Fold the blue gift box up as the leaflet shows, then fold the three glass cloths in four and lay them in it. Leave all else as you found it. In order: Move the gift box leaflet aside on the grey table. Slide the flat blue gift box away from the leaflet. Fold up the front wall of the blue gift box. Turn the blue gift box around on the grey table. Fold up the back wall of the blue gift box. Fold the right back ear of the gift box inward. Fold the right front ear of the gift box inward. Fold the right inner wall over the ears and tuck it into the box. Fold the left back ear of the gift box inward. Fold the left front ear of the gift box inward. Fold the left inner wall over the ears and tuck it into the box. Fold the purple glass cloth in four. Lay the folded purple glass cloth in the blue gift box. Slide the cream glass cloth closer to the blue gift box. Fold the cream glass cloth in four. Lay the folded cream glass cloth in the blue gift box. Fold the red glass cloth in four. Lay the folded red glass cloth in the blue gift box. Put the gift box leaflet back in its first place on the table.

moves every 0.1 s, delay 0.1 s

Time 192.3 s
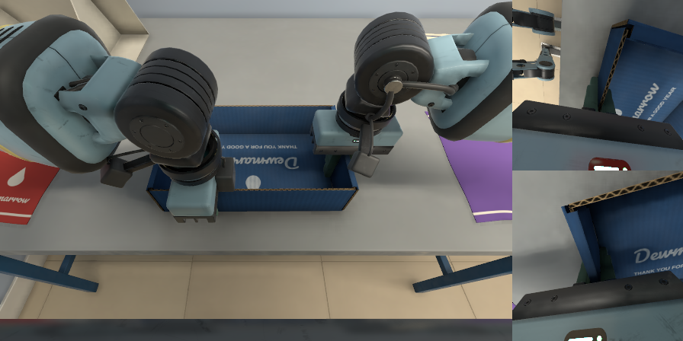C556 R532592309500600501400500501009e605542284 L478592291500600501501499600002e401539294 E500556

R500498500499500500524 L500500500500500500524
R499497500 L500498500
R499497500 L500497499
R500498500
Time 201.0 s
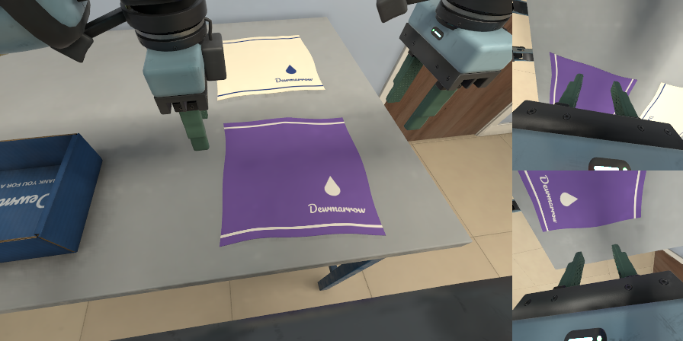C556 R551564318500600500485500599049e618527284 L476564309499600500485500599049e405523283 E491556

hold
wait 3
R500501500 L500501500
R498506498500501500500 L503506500500501500500
R495512496500502500500 L505512501500502500500
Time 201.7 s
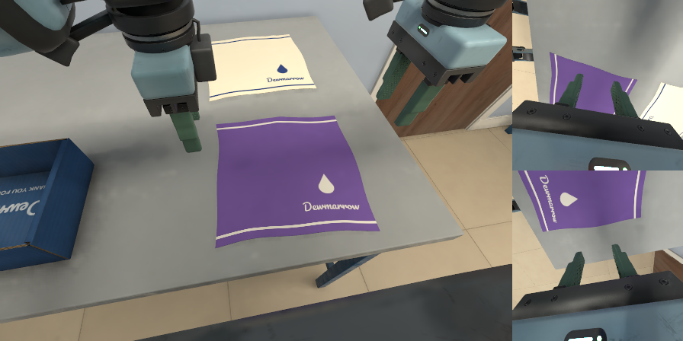C556 R549564319500600500483500599049e617527287 L474564308499600500483500599049e404523281 E490556

R492518495500502500500 L508518502500502500500
R490522494500503500500 L510523502500503500500
R490524493500504500500 L511525502500504500500
R490524493500503500497 L511525502500503499497
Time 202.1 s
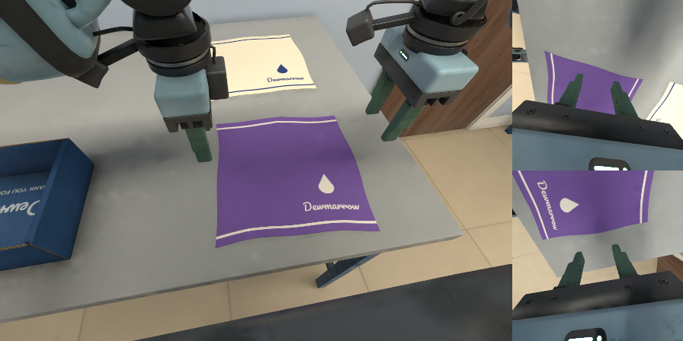C556 R546571317500600500487500599049e616529288 L478571309499600500487500599049e406527282 E490556

R490525493500503500500 L510525502500503499500
R492525494500503500500 L509525501500503500500
R495526497e499507502 L506525501e504510502
R498526499 L503525501e501510501
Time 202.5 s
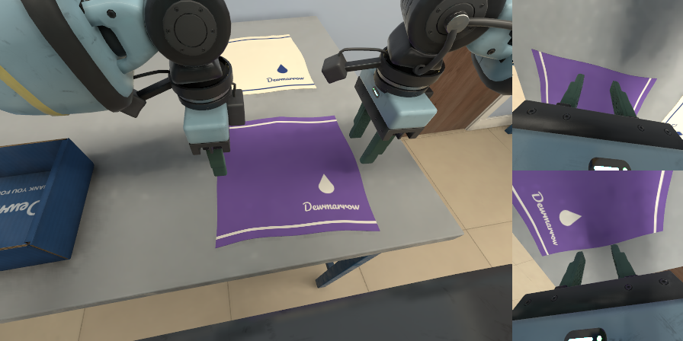C556 R542582314500600500492500600046e614534290 L482582309500600500492500600046e409534284 E490556

R499520500 L501520500e499510500
R499514500 L500514500e500507500
R500507500 L500507500
hold
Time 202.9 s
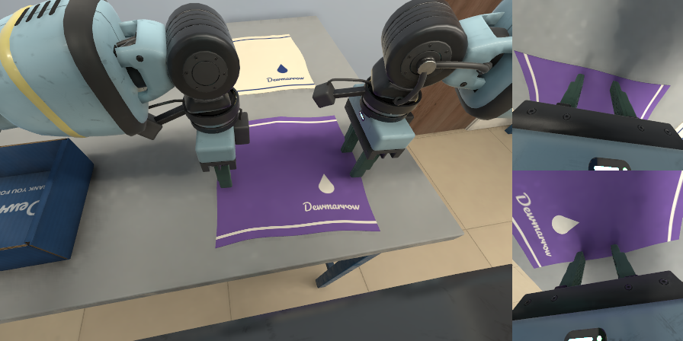C556 R541591314500600500492500600046e614537290 L483591310500600500492500600046e410538284 E490556

hold
hold
R500501500500501500500 L500500500
R500502500 L500501500
R500503500 L500503500
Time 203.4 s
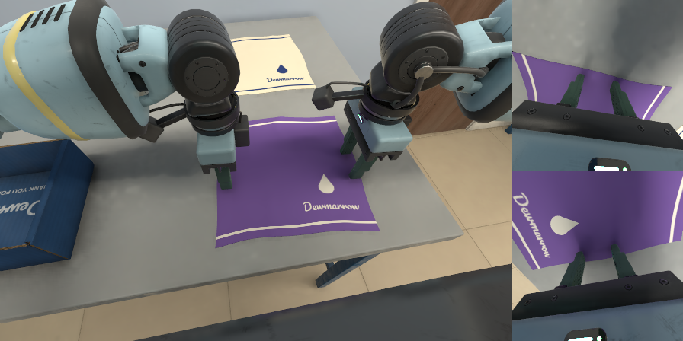C556 R541592314500600500492500600046e614537290 L483592310500600500492500600046e410538284 E490556

R500503500 L500504500
R500504500 L500503500
L500503500
R500503500500500500494 L500504500500500500494
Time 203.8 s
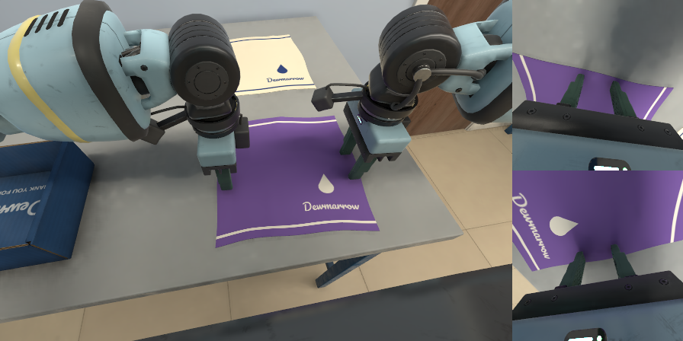C556 R541592314500600500493500600046e614537290 L483593310500600500492500600046e410539285 E490556

hold
L500503500
hold
R500503500500500500494 L500503500499500500494
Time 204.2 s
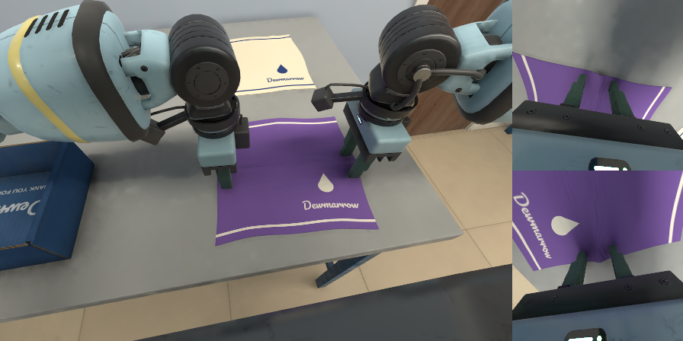C556 R541592314500600500493500600040e614537290 L483593310500600501492499600040e410539285 E490556

hold
hold
hold
R500504500500500500494 L500503500500500500494
hold
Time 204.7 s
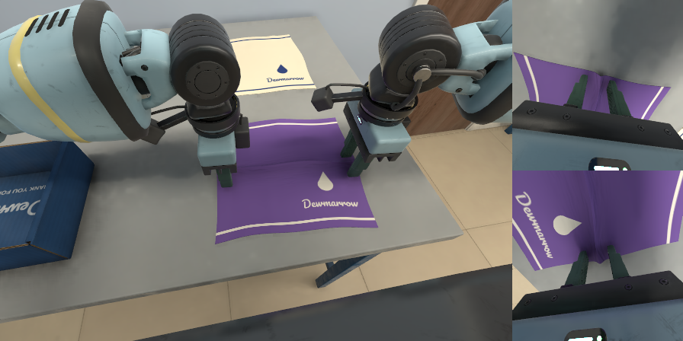C556 R541592314500600500493500600034e614537290 L483593310500600500492500600034e410539285 E490556

R500503500
hold
R500503500500500500494 L500504500500500500494
hold
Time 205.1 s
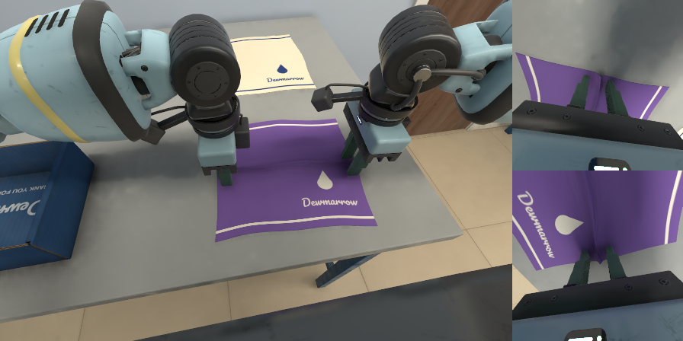C556 R541592314500600500493500600023e614537290 L483593310500600501492499600023e410539285 E490556

L500503500
hold
R500504501500500500494 L500503500499500500494
hold
R501503500
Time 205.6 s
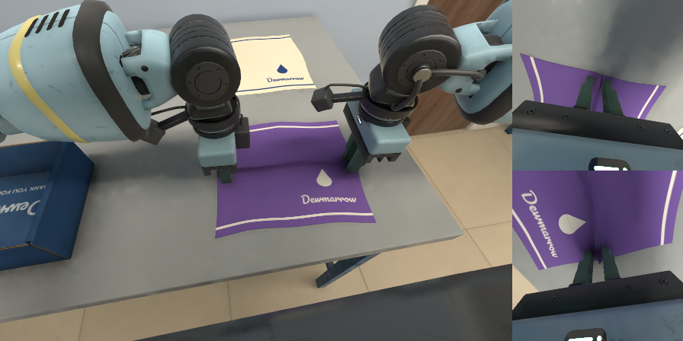C556 R541592314500600500493500600017e614537290 L483593310500600500492500600017e410539285 E490556

hold
R500503501500499500494 L500504500500500500494
hold
R500504500 L500503500
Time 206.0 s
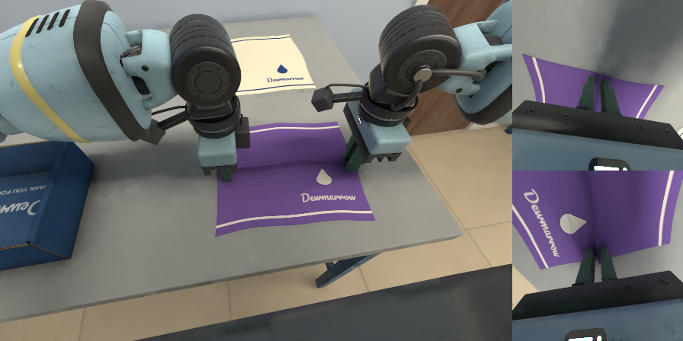C556 R541592314500600500492500600012e614537290 L483593310500600501492499600012e410539285 E490556

hold
R501503500500500500496 L500503500499500500496
hold
hold
L500504500
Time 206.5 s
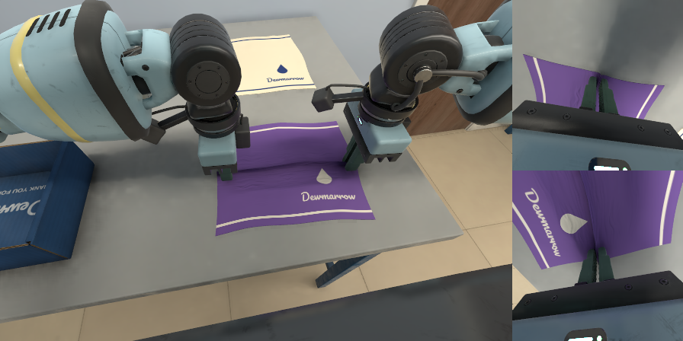C556 R541592314500600500492500600006e615537290 L483593310500600500492500600007e410539285 E490556

R500504501 L500504500500500500495
L500503500
hold
R501503500
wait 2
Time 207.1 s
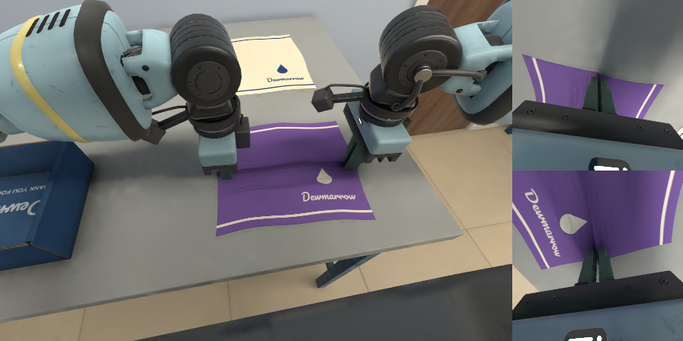C556 R541592314500600500492500600006e614537290 L483593310500600500492500600002e410539285 E490556

hold
hold
R500504501
hold
L500504500
R501503500
hold
L500503500
hold
R500504501
hold
hold
R501503500
hold
hold
hold
R500504500
hold
hold
L500504500
R501503500
L500503500
hold
hold
R500504500
hold
hold
hold
R501503500
hold
hold
hold
R500504501
hold
hold
R501503500 L500504500
hold
hold
L500503500
R500504500
hold
hold
hold
R501503500
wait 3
R500504500
hold
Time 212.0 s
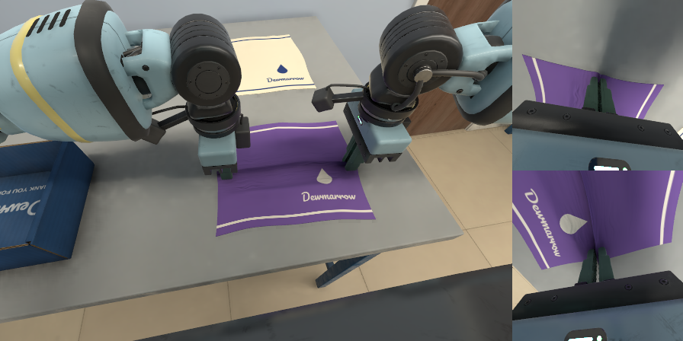C556 R541592314500600500492500600006e615538290 L483593310500600500492500600002e410539285 E490556

hold
R501503500 L500503500500501499500
R501502500499501499500
L499502500
R500502500500500500495 L499502500499500500500
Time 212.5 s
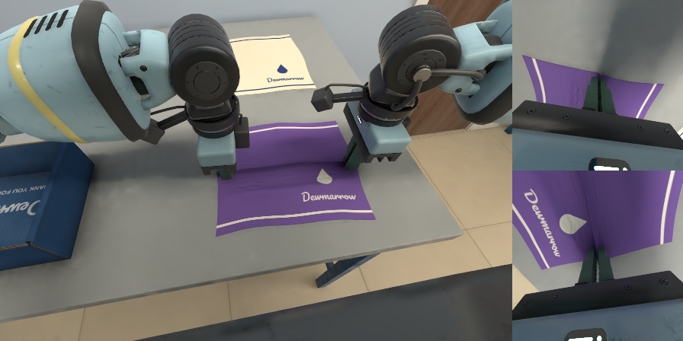C556 R541592314501600500493500600006e614538290 L483593310500600501493500600002e410539285 E490556

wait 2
R501501500 L500501500
hold
R500499500 L500498500
R500496500 L500496500
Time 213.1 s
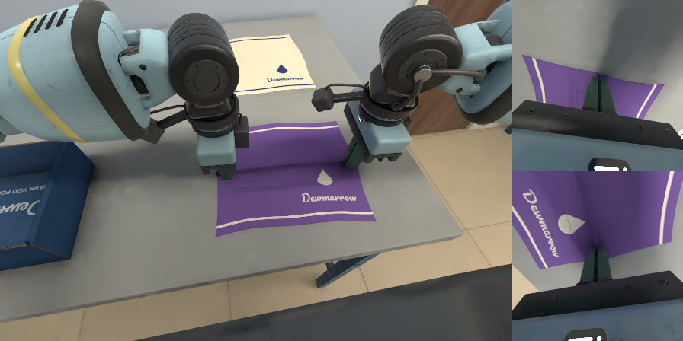C556 R541592314500600500493500600003e614537290 L483593310500600500493500600002e410539284 E490556

R500492500 L500492500
R500489500 L500489500
R500487500 L500487500
R500488500 L500488500
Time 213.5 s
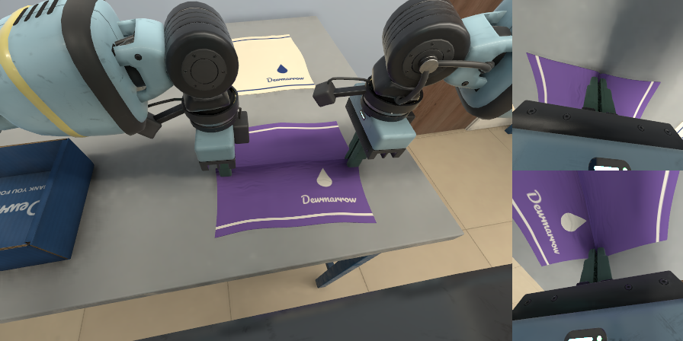C556 R541589313500600500493500600003e614536290 L483590310500600500493500600002e410538284 E490556

R500493500 L499493500
L500498500
L500500500
hold
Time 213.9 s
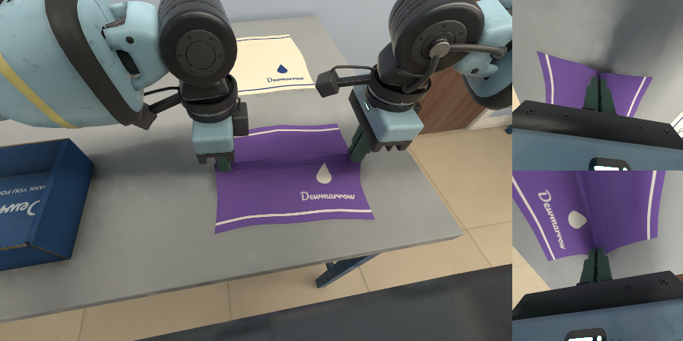C556 R541586313500600500493500600003e614535290 L483586310500600500493500600002e410536284 E490556

R500500500
hold
R500499501 L500499500
R499494502 L499495501
R498489503500499500500 L498489501500499500500
R497483505500498500500 L496483502500498500500
R496478507500498500500 L495479503500498500500
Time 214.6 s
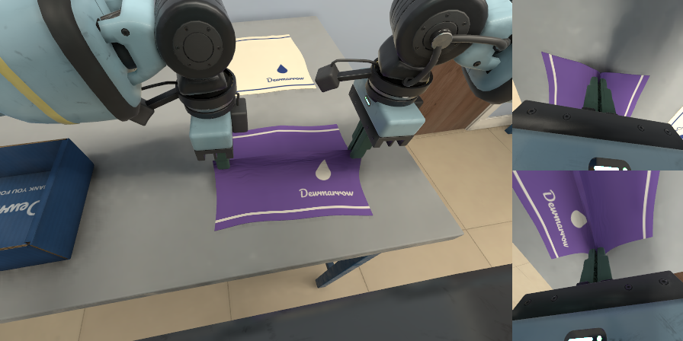C556 R541583314500600500492500600003e614534291 L482584310500600500492500600002e409535284 E490556

R494478508500498500500 L494478504500498500500
R492479509500498500500 L492479504500498500500
R490480510500498500500 L489480505500498501500e494486496
R488482510500498500500 L487481507500498500500
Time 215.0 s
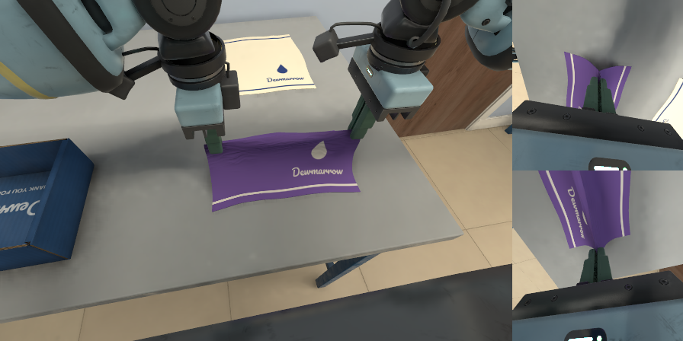C556 R538574318500600500489500599003e610530293 L480575311501600500489500599002e408530284 E490556

R487483511500498499500e485488509 L486482507500498500500
R485484512500498499500e483488508 L485484508500498500500
R484486513501498500500 L484486509500498501500
R484489513 L483488511
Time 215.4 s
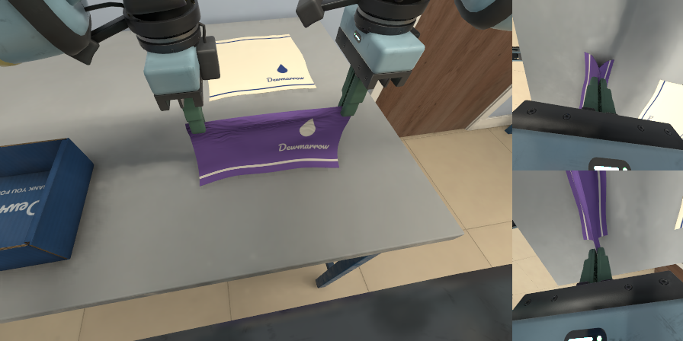C556 R532566323500600499486501599003e603525297 L474566315501600500486500599002e405526282 E490556

R484491514500499500500 L482492513500499500500
R483494515 L482495514
R486497513 L486497511
R491499509 L491498508
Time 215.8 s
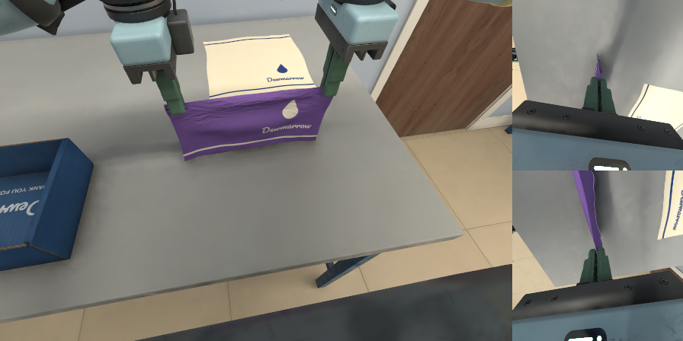C556 R525562329500600499484501599003e594523301 L467562320501600500484501599002e402524280 E490556

R496499504 L495499504
R499500501
hold
hold
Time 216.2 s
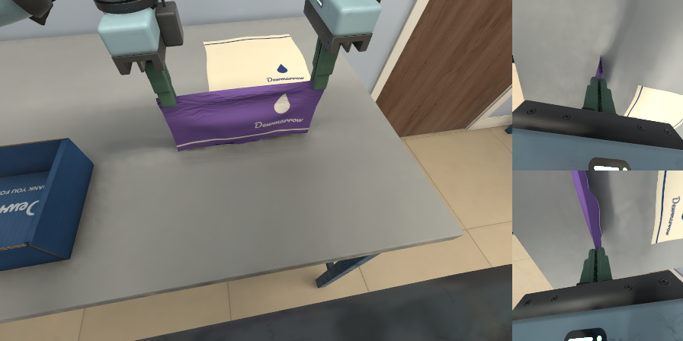C556 R522561331500600499484501599003e591523302 L464562322501600500484500599002e402524280 E490556

hold
hold
hold
hold
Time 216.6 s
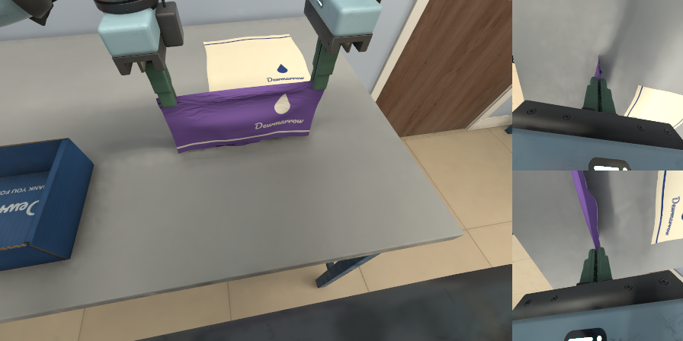C556 R522562331500600500484500599003e591523302 L464562322501600500484500599002e402524280 E490556

hold
hold
hold
R501503497501500500500 L501503497501500501500
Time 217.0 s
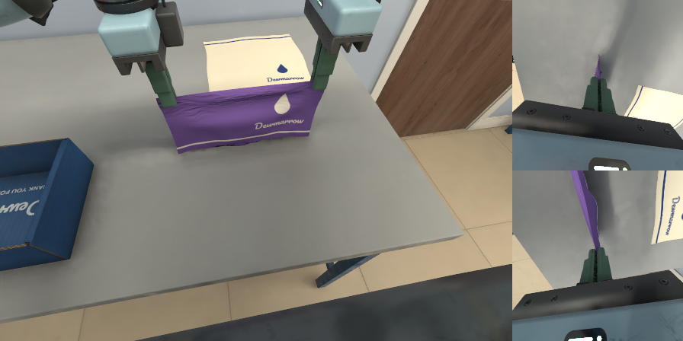C556 R522562331500600500484500599003e591523302 L464562322501600500484500599002e402524280 E490556

R501506493502500500500 L501506493502500501500
R502510489503500500500 L502510489502500501500
R502512487503500500500 L502512487503500500500
R502513487504500501500 L503513487504500500500e490502495
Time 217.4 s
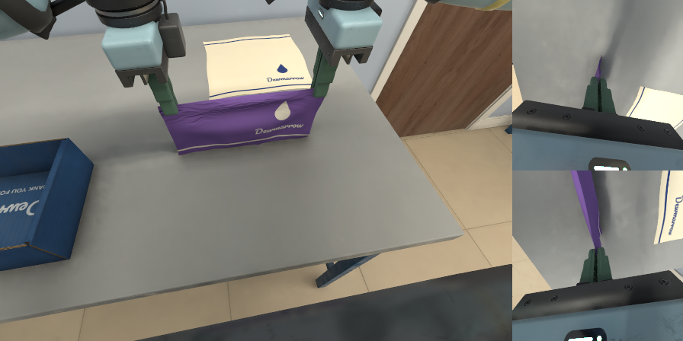C556 R522564328500600502484498599003e594524301 L465564319500600502484498599002e400526279 E490556

R502513487504500501500 L502513487504499501500
R503513487504500501500 L502513487505499501500
R503514487505500501500 L502513487505500501500
R502514487505500501500 L502513487504500501500
